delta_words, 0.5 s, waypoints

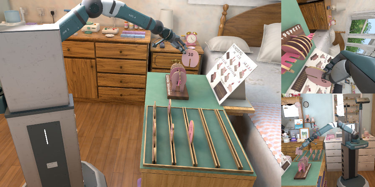R 272 425 1289, 69 67 -27, 38 -2 92, 1, tips 15 37 124, 20 53 126, 4 54 125. Base. Camera 706, 2 49 87, 100 -3 0

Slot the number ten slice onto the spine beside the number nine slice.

R away 1 tipaway 0 close 1t502515495i500489496m501496498 B374488609
